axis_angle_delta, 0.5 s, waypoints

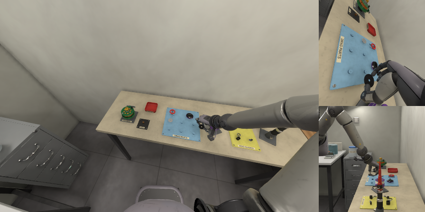R 452 -241 69, 4 -13 -99, 84 53 -4, 16, tips 14 19 91, 14 57 92, 6 37 53, -9 35 48. Base. Camera 128 -1 620, 66 1 -75, 2 -100 0

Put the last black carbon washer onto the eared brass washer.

position: 2.2 -8.8 2.4; rotation: 0.44 0.17 0.88 15.6; gripper: 0.1; thumb: 0.0 0.6 -0.3; index: 0.1 -0.7 -0.3; middle: 0.0 0.1 -0.1; ring: 0.0 0.0 -0.1
base: -0.1 0.0 0.0
